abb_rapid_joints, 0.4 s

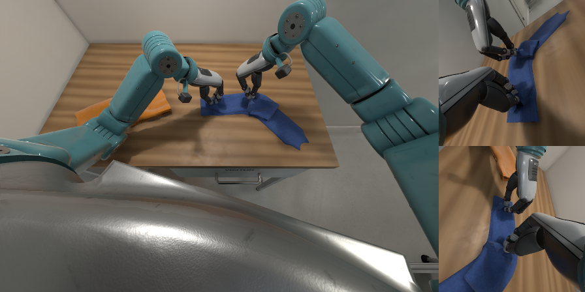R joints 79 9 -65 79 71 -83 -16, 514 25 908, -5 -22 -97, 19 95 -22, 0, tips 14 39 125, 21 46 124, 2 47 125. L joints 36 30 -25 122 44 -90 5, 473 146 880, 0 0 -100, -77 64 0, 0, tips 17 -44 122, 22 -58 124, 4 -56 124. Torso joints 254. Base. Camera 147 18 1284, 39 12 -91, 30 -96 0
T_ROB_R: MoveAbsJ [79.0,9.0,-64.6,79.4,71.4,-83.1,-15.8], vmax, fine, tool0;
T_ROB_R: g_MoveTo 0.0;
T_ROB_R: Set_thumb [13.8,38.8,125.5];
T_ROB_R: Set_index [21.5,46.5,124.4];
T_ROB_R: Set_middle [2.2,46.9,125.4];
T_ROB_L: MoveAbsJ [36.4,29.9,-25.2,122.5,44.0,-89.6,5.0], vmax, fine, tool0;
T_ROB_L: g_MoveTo 0.0;
T_ROB_L: Set_thumb [16.6,-43.7,122.1];
T_ROB_L: Set_index [21.8,-58.3,124.5];
T_ROB_L: Set_middle [3.9,-56.4,123.9];
Set_torso [253.7];
Set_base [0.0,0.0,0.0];

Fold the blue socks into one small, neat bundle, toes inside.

T_ROB_R: MoveAbsJ [77.7,5.5,-66.5,73.9,69.8,-80.9,-19.0], vmax, fine, tool0;
T_ROB_R: Set_thumb [18.8,69.2,112.0];
T_ROB_R: Set_index [18.7,30.9,117.0];
T_ROB_R: Set_middle [4.9,38.6,121.0];
T_ROB_L: Set_thumb [17.6,-61.6,113.8];
T_ROB_L: Set_index [20.4,-43.5,118.4];
T_ROB_L: Set_middle [4.2,-51.4,121.6];
Set_base [0.0,-0.1,0.0];
